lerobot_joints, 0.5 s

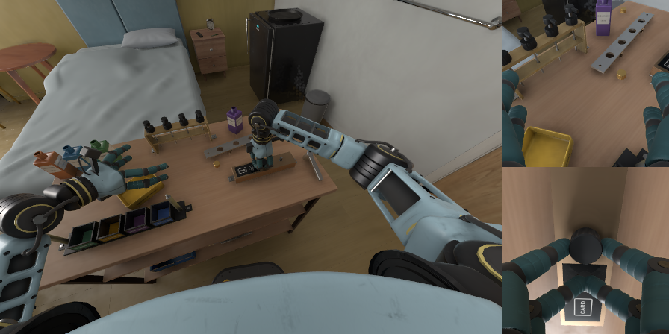R joints 60 26 -67 90 -117 97 43, 491 -96 54, 0 0 -100, -97 -23 0, 21, tips 19 -18 130, 19 19 131, -19 5 126, -19 -6 127. L joints -26 35 26 142 -114 56 -113, 440 247 192, 76 -47 -44, -56 -82 -9, 112, tips 19 66 131, 19 -66 131, -19 -66 131, -19 66 131. Torso joints 679. Base. Camera 124 -9 568, 57 -8 -82, -14 -99 0
{"right_j1.pos": 60.0, "right_j2.pos": 26.2, "right_j3.pos": -67.0, "right_j4.pos": 89.5, "right_j5.pos": -117.1, "right_j6.pos": 97.4, "right_j7.pos": 42.9, "right_grip.pos": 19, "right_thumb_x.pos": 18.8, "right_thumb_y.pos": -18.1, "right_thumb_z.pos": 130.5, "right_index_x.pos": 18.6, "right_index_y.pos": 19.0, "right_index_z.pos": 131.0, "right_middle_x.pos": -18.6, "right_middle_y.pos": 4.8, "right_middle_z.pos": 126.3, "right_ring_x.pos": -18.6, "right_ring_y.pos": -6.0, "right_ring_z.pos": 126.5, "left_j1.pos": -26.2, "left_j2.pos": 35.5, "left_j3.pos": 25.9, "left_j4.pos": 142.1, "left_j5.pos": -114.1, "left_j6.pos": 56.4, "left_j7.pos": -112.6, "left_grip.pos": 100, "left_thumb_x.pos": 18.6, "left_thumb_y.pos": 66.1, "left_thumb_z.pos": 131.0, "left_index_x.pos": 18.6, "left_index_y.pos": -66.2, "left_index_z.pos": 131.0, "left_middle_x.pos": -18.6, "left_middle_y.pos": -66.2, "left_middle_z.pos": 131.0, "left_ring_x.pos": -18.6, "left_ring_y.pos": 66.2, "left_ring_z.pos": 131.0, "t1.pos": 679.0, "forward.pos": 0.0, "left.pos": 0.0, "turn_left.pos": 0.0}

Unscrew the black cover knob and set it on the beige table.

{"right_j1.pos": 64.8, "right_j2.pos": 32.9, "right_j3.pos": -74.5, "right_j4.pos": 95.1, "right_j5.pos": -110.8, "right_j6.pos": 92.9, "right_j7.pos": -31.4, "right_grip.pos": 6, "right_thumb_x.pos": 18.7, "right_thumb_y.pos": 1.3, "right_thumb_z.pos": 122.6, "right_index_x.pos": 18.6, "right_index_y.pos": -11.1, "right_index_z.pos": 116.0, "right_middle_x.pos": -18.6, "right_middle_y.pos": -9.5, "right_middle_z.pos": 117.3, "right_ring_x.pos": -18.6, "right_ring_y.pos": 8.6, "right_ring_z.pos": 118.2, "left_j1.pos": -26.1, "left_j2.pos": 35.5, "left_j3.pos": 25.8, "left_j4.pos": 142.0, "left_j5.pos": -114.2, "left_j6.pos": 56.4, "left_j7.pos": -112.5, "left_grip.pos": 100, "left_thumb_x.pos": 18.6, "left_thumb_y.pos": 66.1, "left_thumb_z.pos": 131.0, "left_index_x.pos": 18.6, "left_index_y.pos": -66.2, "left_index_z.pos": 131.0, "left_middle_x.pos": -18.6, "left_middle_y.pos": -66.2, "left_middle_z.pos": 131.0, "left_ring_x.pos": -18.6, "left_ring_y.pos": 66.2, "left_ring_z.pos": 131.0, "t1.pos": 679.2, "forward.pos": 0.1, "left.pos": -0.2, "turn_left.pos": 0.0}
